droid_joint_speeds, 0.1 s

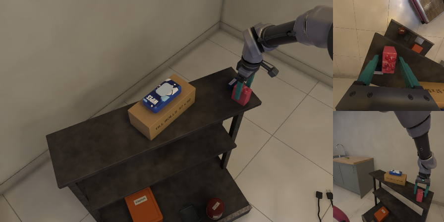R joints -5 62 10 73 -26 54 -41, 913 37 52, -1 0 -100, -70 71 0, 58. Camera 227 314 871, 59 1 -80, -2 -100 -3

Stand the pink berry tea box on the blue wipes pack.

[0.00, 0.00, 0.00, 0.00, 0.00, 0.00, 0.00, 0.63]
